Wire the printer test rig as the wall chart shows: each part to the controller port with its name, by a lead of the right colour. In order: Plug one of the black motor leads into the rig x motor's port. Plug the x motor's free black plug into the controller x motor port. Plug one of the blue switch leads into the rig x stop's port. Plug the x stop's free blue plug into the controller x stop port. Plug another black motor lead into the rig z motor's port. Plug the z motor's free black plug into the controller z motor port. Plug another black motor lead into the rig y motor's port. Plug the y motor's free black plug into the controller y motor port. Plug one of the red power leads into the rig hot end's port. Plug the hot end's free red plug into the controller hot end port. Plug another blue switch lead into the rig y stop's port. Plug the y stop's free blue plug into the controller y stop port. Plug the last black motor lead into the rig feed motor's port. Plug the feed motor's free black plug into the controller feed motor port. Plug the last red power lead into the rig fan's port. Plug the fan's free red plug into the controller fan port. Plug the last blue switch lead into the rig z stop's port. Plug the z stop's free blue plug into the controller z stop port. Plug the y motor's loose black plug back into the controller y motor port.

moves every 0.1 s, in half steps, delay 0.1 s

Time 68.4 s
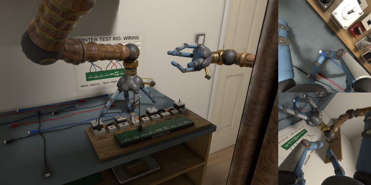C521 R546544488401500487500400500023t500479679i646500658m500522679r356500660e680537415 L492606476500600500546500411006t500513678i638500664m500487678r363500664e434515392

Li492500505r508500505
Li492500505r508500505
Li492500505r507500504
L500494498i492500505r507500504
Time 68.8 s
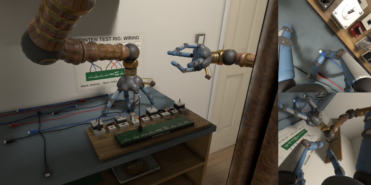C521 R546544488401500487500400500023t500479679i646500658m500522679r356500660e680537415 L492605476500600500546500411006t500513678i629500670m500487678r371500670e434515392

L500484498i491500505r507500504
L496460494
L488432490500500498500r506500503e476472498
L474410484i497500501r505500503e462460491
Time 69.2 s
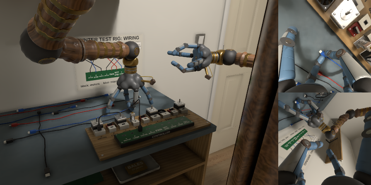C521 R546544488401500487500400500023t500479679i646500658m500522679r356500660e680537415 L492601476500600500546500411006t500513678i620500676m500487678r379500674e432514392

L456398473e452458479
L443396465e447456469
L437398461e445454463
R484500490 L433398459498502500500e447454461
